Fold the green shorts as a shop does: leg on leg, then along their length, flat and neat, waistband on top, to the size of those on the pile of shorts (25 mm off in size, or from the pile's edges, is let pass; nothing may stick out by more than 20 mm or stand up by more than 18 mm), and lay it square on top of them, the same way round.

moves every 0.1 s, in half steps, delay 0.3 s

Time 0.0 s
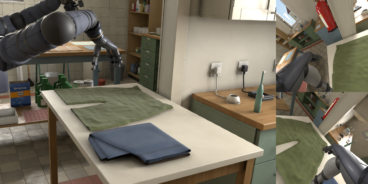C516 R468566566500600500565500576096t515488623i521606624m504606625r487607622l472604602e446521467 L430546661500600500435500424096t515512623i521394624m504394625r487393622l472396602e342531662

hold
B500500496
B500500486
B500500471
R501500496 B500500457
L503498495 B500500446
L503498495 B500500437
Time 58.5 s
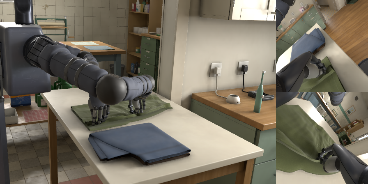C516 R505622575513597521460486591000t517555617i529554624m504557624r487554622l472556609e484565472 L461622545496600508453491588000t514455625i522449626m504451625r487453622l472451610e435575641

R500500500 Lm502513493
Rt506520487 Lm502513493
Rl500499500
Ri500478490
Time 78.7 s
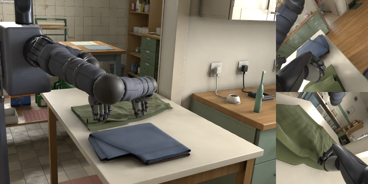C516 R507622572513597522460485591000t512549622i521545624m502549626r487547622l472549609e482564470 L463615539500600500454500589006t514462623i522441626m503442625r487439621l472439609e436575638

L481492524t501502500i499498499m501498499r500497500l500497500
L483494521t501509500i499491499m501491499r500490500l500491500e494494524
L488498516t500509501i500491500m500491500r500491500l500491500e496494518
L492506508t500508500e496500509
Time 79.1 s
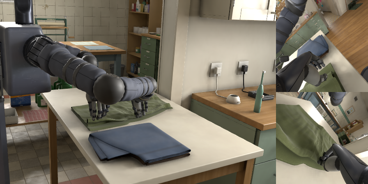C516 R507622572513597522460485591000t512549622i521545624m502549626r487547622l472549609e482564470 L460613542500600500454500589027t514474624i521432626m503432626r487432621l472430610e435574641

L495512505t500504500i500496500
L497518505m500499500
L499522502
L499524502
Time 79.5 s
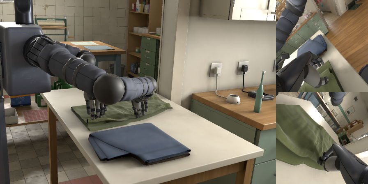C516 R507622572513597522460485591000t512549622i521545624m502549626r487547622l472549609e482564470 L458613545500600500454500589044t515483624i521424626m504423625r487423621l472421610e434574645

L498526501
L498524501
L500522500
hold
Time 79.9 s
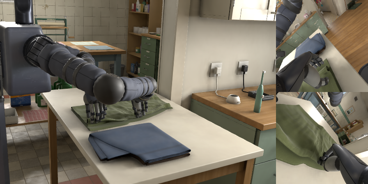C516 R507622572513597522460485591000t512549622i521545624m502549626r487547622l472549609e482564470 L457618545500600500454500589046t515484624i521423626m504423625r487423621l472421610e433576646

L500504500
hold
Lt500495500i500505500m500505500r500505500l500504500
hold
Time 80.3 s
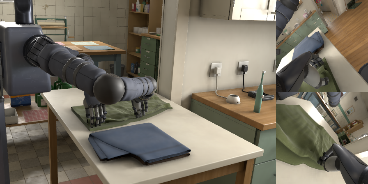C516 R507622572513597522460485591000t512549622i521545624m502549626r487547622l472549609e482564470 L457622545500600500454500589046t515484624i521423626m504423625r487423621l472421610e432579646

Lt500495500i500506500m500505500r500505500
Lt500496500i500506500m500505500r500505500l501504500
Lt500496500i500506500m500505500r500505500l501504500
Lt500496500i500506500m500505500r500505500l500504500
Lt500496500i500506500m500505500r500505500l500504500
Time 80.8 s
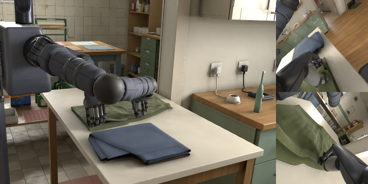C516 R507622572513597522460485591000t512549622i521545624m502549626r487547622l472549609e482564470 L457622545500600500454500589035t515479624i521429626m504428625r487428621l472425610e432579646

Lt500496500i500506500m500505500r500505500l500505500
Lt500496500i500506500m500505500r500505500l500505500
Lt500495500i500506500m500505500r500505500l500506500
Lt500495500i500506500m500505500r500505500l500506500
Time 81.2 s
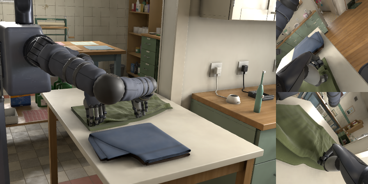C516 R507622572513597522460485591000t512549622i521545624m502549626r487547622l472549609e482564470 L457622545500600500454500589023t515474624i521437626m504435625r487435622l472430610e432579646

Lt500495500i500507500m500505500r500505500l500506500
Lt500495500i500507500m500505500r500505500l500506500
Lt500495500i500507499m500506500r500505500l500506500
Lt500495500i500507498m500506500r500505500l500506500
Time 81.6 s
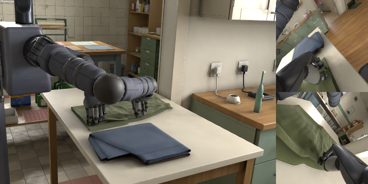C516 R507622572513597522460485591000t512549622i521545624m502549626r487547622l472549609e482564470 L457622545500600500454500589011t515469625i521444626m504441625r487441622l472438610e432579646

Lt500494500m500506500r500506500l500506499
Lt500493500m500506500r500506500l500506499
Lt500494499i500502499m500503499l501505500
Lt501490497i499506498m501503498
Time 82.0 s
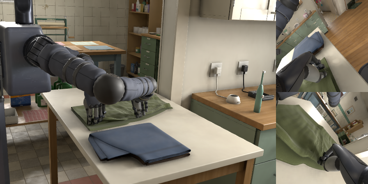C516 R507622572513597522460485591000t512549622i521545624m502549626r487547622l472549609e482564470 L457622545500600500454500589001t515465625i521450626m504448626r487447622l472445610e432579646

Lt501485495i499508497m501505497
Lt501482494i499509496
hold
hold
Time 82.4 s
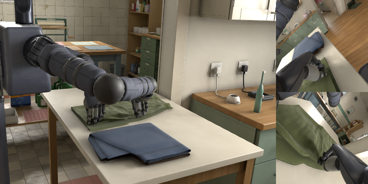C516 R507622572513597522460485591000t512549622i521545624m502549626r487547622l472549609e482564470 L457622545500600500454500589000t515464626i521451625m504451626r487452622l473451610e432579646

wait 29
L500492500
L499482498
L501478496
L501478496
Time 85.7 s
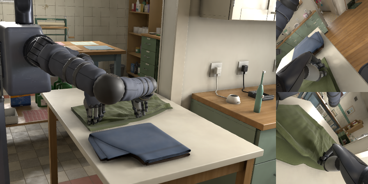C516 R507622572513597522460485591000t512549622i521545624m502549626r487547622l472549609e482564470 L457622545500600500454500589000t515463625i522450625m504450626r487452622l473451609e432579646

L501476496
L501476496
L501478496
L502480493
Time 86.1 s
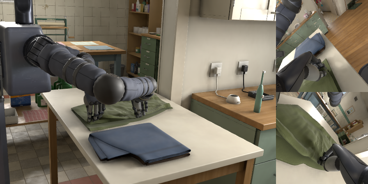C516 R507622572513597522460485591000t512549622i521545624m502549626r487547622l472549609e482564470 L457618545500600500454500589000t515463625i523450625m504451626r487452622l473451609e433577645

L502484493
L502488493
L500492494
L500496494
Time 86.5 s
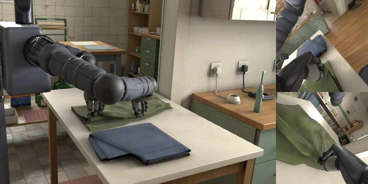C516 R507622572513597522460485591000t512549622i521545624m502549626r487547622l472549609e482564470 L458613544500600500454500589000t515463625i523450625m504451626r487452622l473451609e434574644

L502500493
L502504493
L500508494
L500510494502498499500
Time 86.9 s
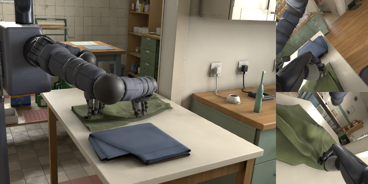C516 R507622572513597522460485591000t512549622i521545624m502549626r487547622l472549609e482564470 L458611542500600500454500589000t515463625i523450625m504451626r487452622l473451609e435573643

L502512493502498501500
L502514493502500501500
L503516495502500501500
L503518495502500501500i498509497
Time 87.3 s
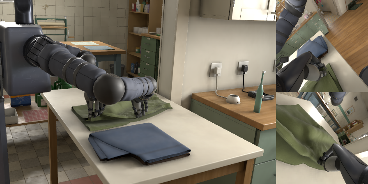C516 R507622572513597522460485591000t512549622i521545624m502549626r487547622l472549609e482564470 L459613541500600501453499588000t515463625i523450625m504450626r487452622l473451609e435574641

L501520496
L501520496502500499500
L501518496502500501500
L501516496502500501500
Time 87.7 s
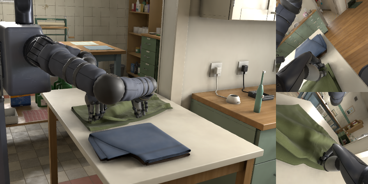C516 R507622572513597522460485591000t512549622i521545624m502549626r487547622l472549609e482564470 L459616540498600503453497588000t515463625i522450625m504451626r487452622l473451609e436575639

L499510498
L500504500
hold
hold
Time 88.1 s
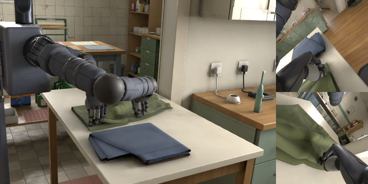C516 R507622572513597522460485591000t512549622i521545624m502549626r487547622l472549609e482564470 L460620539498600504453495588000t514463625i522451625m504451626r487452622l473451609e435576637

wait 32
L499500498t502484495
L501500498t501488496i498505498m500502498r500498500l499497500
R500498500 L503500495498500499500t501497498i499496500m500495499r500492500l498491501
L503500495t501497499i499496500m500496499r500494500l499495500
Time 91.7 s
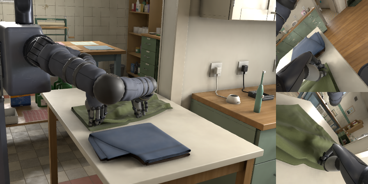C516 R507622572513597522460485591000t512549622i521545624m502549626r487547622l472549609e482564470 L460621539498600504453495588000t514463625i522451625m504451626r487452622l473451609e435577637

L501500496t501505500i500488500m500490500r501492500l500492500
L503498495498500499500t501503500i500493499m500494500
R500498500 L503498495t501509499i500491499m500492500r500491500l501491500
R500496500 L503498495498500499500t500504500i500498500m500497500r500495500l501495500
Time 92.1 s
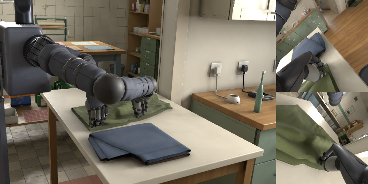C516 R507622572513597522460485591000t512549622i521545624m502549626r487547622l472549609e482564470 L460621538498600503453496588000t514462624i521447626m504447625r487447622l471445610e435577637

L503498495498500499500t500506500i500495501m500494500r500493500l500493499
R498498501t508532480i497481489m503487492 L503498495498500499500t500504500r500495500l500494499
R498496501t508530482i497482490m503487493 L502498493498500499500t500504500i500495500m500495500r500495500l500494500
R500494500t508532480i497481489m503487492 L502496493496500499500t500503500
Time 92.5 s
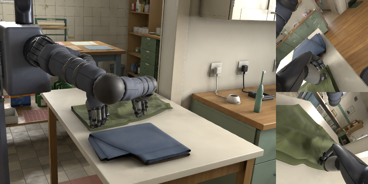C516 R507621572513597522460485591000t512549622i521545624m502549626r487547622l472549609e482564470 L461620537499600502453498588017t515469624i521437625m504438625r488438622l473436610e435577636

R500492500t506523487i498487493m501491494r500503500l500502500 L502490493496500499500t500503500i500497500m500497500r500497500l500498500
R500488500t504506497i499498498m501499497r500505500l499505500 L502486493495498497500t500503500i500497500m500497500r500497500l500497500
R500482500498502501500t503488502i501512502m501508499r500511500l500510500 L502480493495498497500l500498500
R501478498498504501500t503491502i500507501m501503499r500505500l500505500 L502474493495498497500t500503500i500498500m500498500r500497500l500497500
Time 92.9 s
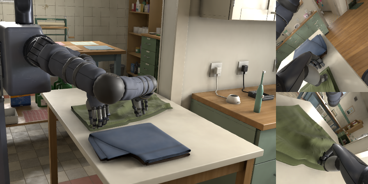C516 R507620572513597522460485591000t512549622i521545624m503549626r487547622l472549609e482563470 L462620535500600499453501588027t515474624i521432625m504432625r488432622l472430609e435578636

R501476498499504502500t503485503i500512501m501509500r500508500l500507500 L505472495495498497500r500498500e506484500
R499474498499504502500t502492502i499505500m501504500r500504500 L505472495495498497500t500503500i500497500m500497500r500497500l500497500e506484500
R500474500498504501500t501492501i500507500m501507500r500507500l500507500 L501472498498496499500m500498500
R502474499498506501500t500496500i500503500m500503500r500504500 L499472502498494501500t500503500i500497500m500497500r500497500l500497500
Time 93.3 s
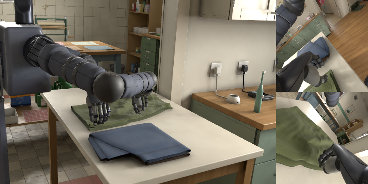C516 R507617571513597521462486591000t513543623i522554625m503555625r487555622l472557609e482562469 L462616534502600496452504588032t515476624i521430625m504430625r488429622l472427609e436577636

R501478498499506502500t500494500i500506500m500506500r500506500l501506500 L497472513498494501500
R501482498499506502500t500497500i500503500m500503500r500503500l500503500 L496474526500492500500t500504500i500497500m500497500r500497500l500497500
R501484498499508502500t500494500i500506500m500506500r500506500l500506500 L496472538500488500500e500466537
R499486498499512504500t500496500i500503500m500503500r500503500l500503500 L492472550498486501500t500504500i500497500m500497500r500497500l500497500e497452550
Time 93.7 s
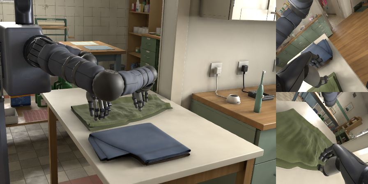C516 R507612571512597519465486593014t515532625i521561625m504562625r487562622l472564609e482561468 L463609533503600494450507586038t515479624i521427625m504427625r488426622l472424609e437574636

R499486496497516505500t500494500i500506500m500506500r500506500l500506500 L491472558498484501500m500497500e492442562
R499486496497518505500t500497500i500503500m500503500r500503500l500503500 L488470565498482501500t500503500i500497500m500496500r500497500l500497500e485454560
R498486494497520505500t500494500i500506500m500506500r500506500l500506500 L488472573499480502500e477472560
R498488494497522505500t500496500i500503500m500503500r500503500l500503500 L489474575499478502500t501503500i500496500m500497500r500497500l500497500e471486561
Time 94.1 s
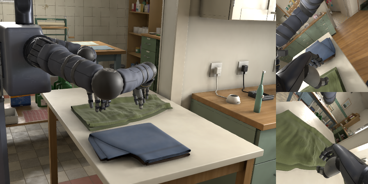C516 R507608570511598517473486595026t515526624i521567625m504568625r487568622l472570609e481559467 L462603542504600493442508581046t515484624i521423625m504423625r488422622l472420609e436568644

R498488494497524505500t500494500i500506500m500506500r500506500l500506500 L489478577501478502500r500497500l500497500e467490563
R498488492497526505500t500497500i500503500m500503500r500503500l500503500 L491482577501478502500t500504500i500497500m500497500r500497500l500497500e465488557
R498490492497526503500t500494500i500506500m500506500r500506500l500506500 L494486572499476502500t500503500i500497500r500497500l500498500
R497492495497526505500t500497500i500503500m500503500r500503500l500503500 L496490565499476502500m500498500l500498500
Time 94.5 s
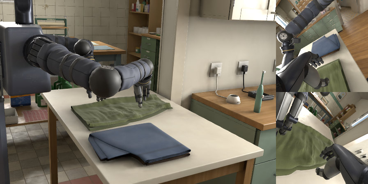C516 R507605569510599513489488599038t515520624i521573625m504573625r487574622l472576609e480557466 L459597558504600492429509570053t515487624i521419625m504419625r488419622l472417609e431561658

R497494495497526505500t500493500i500506500m500506500r500506500l501505500 L501496560501476502500t500501500
R497496495497526505500t500497500i500503500m500503500r500503500l500503500 L505500559501474502500t500501500
R495496497497524505500t500495500i500504500m500504500r500504500l500505500 L507504558499470502500
R494498500497522505500i500503500 L509506560499468504500
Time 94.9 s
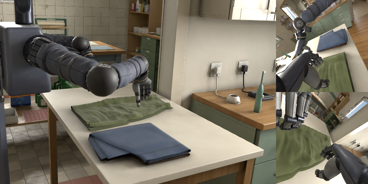C516 R507603567509599510507490599048t515515624i521579625m504579625r487579622l472581610e478556464 L458594572504600492419508558059t515490624i521416626m504417625r487416622l472414609e423560670

R496500499497522505500 L512508561499466504500
R496500499499522504500 L514510562499464502500
R496500499499522502500 L516510560501464502500
R496500499499520502500 L517510558501464502500
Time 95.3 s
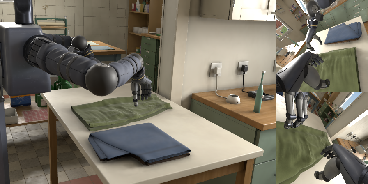C516 R506603566506600506527493596059t514510625i521584625m504584625r487584622l472587610e477555463 L460595586504600492407507536060t515491624i521416625m504416625r487416622l472413609e417561677

R496502499499520504500 L517512556499464502500e481502513
R494502500499522504500 L516514554499464504500e485500512
R494502500499522504500 L517514547499466504500
R496502499501520504500 L515514542501470502500
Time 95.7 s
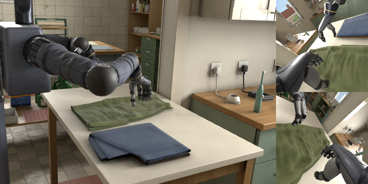C516 R505603566505600504542494590060t515509625i521584625m504584625r487584622l472587610e477555463 L464597599504600492401505510060t515491624i521416625m504416625r487415622l472413609e411562681

R495502497501520504500 L515512535501472502500
R493502498501520504500 L514512529501474502500
R494502500501518504500 L512512524501478502500
R494504502501518504500 L509510518500482500500
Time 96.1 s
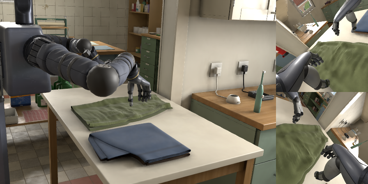C516 R503603566502600504556496582060t515509625i521584625m504584625r487584622l472587610e478556464 L467600609504600492401503485060t515491624i521416625m504416625r487415622l472413609e408563683

R496504501501518502500 L507508513498484501500
R494504502501518502500 L506510509499486502500
R494504500501518504500 L508510506500488500500
R496506499501518504500 L506508507500490500500
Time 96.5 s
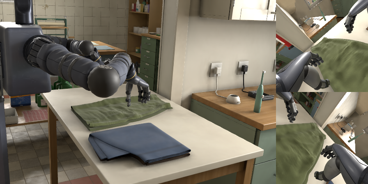C516 R502604566500600505568497573060t515509625i521584625m504584625r487584622l472587610e479557465 L470603614504600492405502469060t515491624i521416625m504416625r487415622l472413609e408565683

R494506500501516502500 L505508505500492500500
R492506502501516502500e508498508 L505508503500492500500
R494506502501516502500e508500508 L505508503501492502500
R496506501501514502500 L503506505501492502500
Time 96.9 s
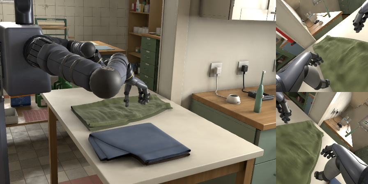C516 R501605566498600505576498565060t515509625i521584625m504584625r487584622l472587610e480558466 L471604616504600492408501462060t515491624i521416625m504416625r487415622l472413609e409566682

R494506502501512504500 L503508503500494500500
R494504502501512502500 L502506501500496500500
R494506502501512502500 L500506500500496500500
R496506501501512502500 L500506500500496500500
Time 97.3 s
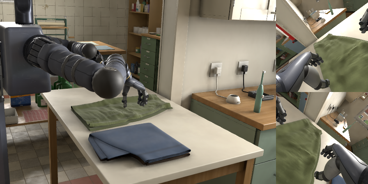C516 R500606566497600506584499554060t515509625i521584625m504584625r487584622l472587610e481559468 L472606617504600492410500456060t515491624i521416625m504416625r487415622l472413609e410567681

R498504501
hold
hold
hold
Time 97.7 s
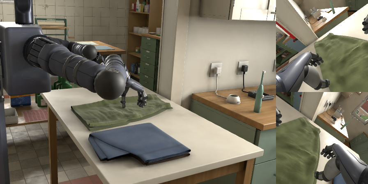C516 R499607566496600507588500547060t515509625i521584625m504584625r487584622l472587610e483560470 L472608617504600492411500453060t515491624i521416625m504416625r487415622l472413609e410568680

R500506500 L499506502502498499500
R498512501 L497512505502496501500
R498518501502500499500 L497518505504496501500
R498518501 L497518505504496501500e505500495
R500520500 L497518503504494501500
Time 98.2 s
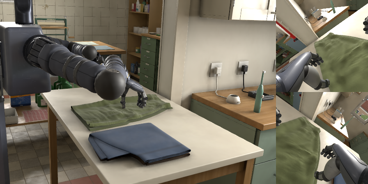C516 R499608566496600507588500547060t515509625i521584625m504584625r487584622l472587610e483560470 L472609617504600493412500452060t515491624i521416625m504416625r487415622l472413609e410568680

R498520501 L497520505505494503500
R498522501501500498500 L497522505505496503500
R498522501 L497522505504496501500
R500520500 L496520501
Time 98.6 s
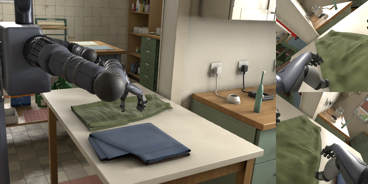C516 R499613567496600508588499547060t515509625i521584625m504584625r487584622l472587610e482562470 L471613618503600497414501449060t515491624i521416625m504416625r487415622l472413609e411569679

R500518500 L498518501
R500518500 L500518500
R500518500 L500518500
R500516500 L500516500
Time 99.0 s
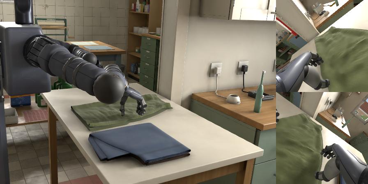C516 R498617567498600509588498547060t515509625i521584625m504584625r487584622l472587610e482563470 L471617619502600499415502447060t515491624i521416625m504416625r487415622l472413609e411572678

R500514500 L500514500
R500512500 L500512500
R500510500 L500510500
R500508500 L500508500
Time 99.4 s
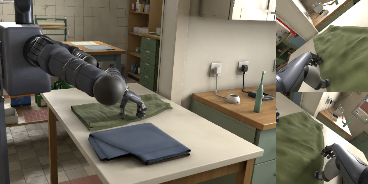C516 R498621567498600509588498547060t515509625i521584625m504584625r487584622l472587610e482565470 L471621619502600499415502447060t515491624i521416625m504416625r487415622l472413609e411574678

R498508501 L498508501m500499500
Rt501500500 L498508501
R500506500
Lm500499501
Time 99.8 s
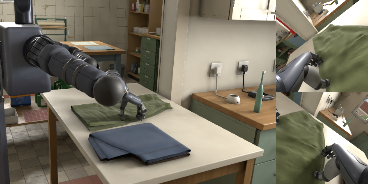C516 R498623567498600509588498547060t514509624i521584625m504584625r487584622l472587610e482565470 L471622619503600499415502447060t515491624i521416625m504416625r487415622l472413609e410575678

Li499500500
Rt501500500r501498500l500497500 Lt500499500r500503500l501503500
R498506501t501508500i500496500m500498500r501494500l500493500 L498506501t501491500i500504500m500502500r500506500l501506500
R498504499t502516499i500492500m500496500 L496504499t501484499i500508500m500504500r500505500
R495504497t502522497i500489499m500494499 Lt501478497i500511499m500506500r500503500l500503500
Rt502521497i500489499m500493499r500496500l500497500 L496506499t501481497i500511499m500508500r500504500l500504500
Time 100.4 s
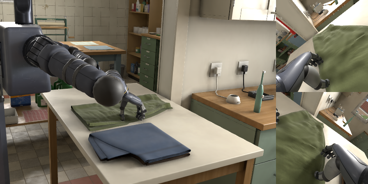C516 R498623567497600509588498547060t514510624i521585625m504584625r487584622l472586610e482566470 L471622619503600499415502447060t515490624i521416625m504416625r487416622l472414609e410575678

R498504499i500491499m500493499r500494500l500494500 L495504497i500509499m500509500r500507500l500506500
R495504497t500505500m500494500r500493500l500494500 L495504495t500497500i500505500l500506500
R495502495t499497501i500498500m500498500r500497500l500497500 L495504495t499504501i500501500m500504500r500503500l500503500
R495502497t499491502i500501501m500500501r500501500l500501500 L493504498t499510502i500497500r500499500l500499500
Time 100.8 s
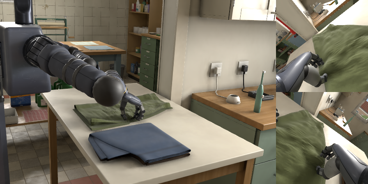C516 R498623566497600509588498547037t516525623i521576625m504579625r488578622l472580610e482565470 L471623619503600499415502447036t516473623i521425625m504419625r488421622l473419609e410575678

R495502497t499487502i500503501m500501501r500503500l500502500 L493504498t499513502i500495500m500501500r500498500
R495502497t499490502i500501501m500499501r499500500l501500500 L493504498t499509502i500498501m500503501r500500499l499500500
R495504497t499491502 L493504496t500506501r500501500l500501500e502496499
R495504497t499496501i500498500m500497500r500497500l500497500 Lt500496500i500502500m500501500r500504500l500504500
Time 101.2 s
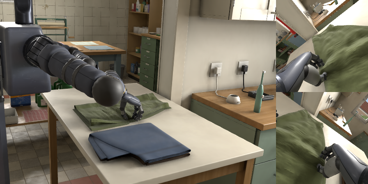C516 R497623566498600509588498547027t516531622i521571625m504573625r488573622l472575610e481565469 L470623618503600499415502447029t516471623i521430625m504425625r488427622l473425609e410575678

R495504495t500505499i500495499m500498499r500494500l500494500 L495506495t501486498i500506499m500504499r500504500l500504500
R493506496t501513497i499492498m500496499r500494500 L493506496t502479495i500509498m500506498
Rt501518495i499489497m500495498l500496500 L493504496t502482495i500509498r500502500l500502500
R496504499t501515496r500498500 L495504497t501488496i500508498m500506499r500503500l500503500
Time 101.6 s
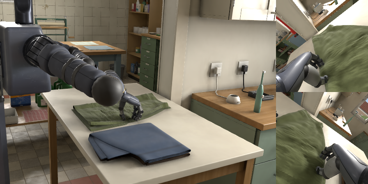C516 R496623566498600509588498547034t515524624i521572626m504572626r487572622l473574610e481565469 L469622618503600500415502447037t515478624i521428625m504425626r488428622l472426609e411575678

R498502499t500510498i500493499m500496500r500498500l500497500 Lt500494498m500505500r500504500l500504500
Rt500503500i500496500r500497500 Lt500498500i500504500
Rt499498501i500498500r500497500l500497500 Lt499502501i500501500m500502500r500502500l500502500
Rt499496502i500499500r500496500l500496500 Lt499504502r500502500l500502500
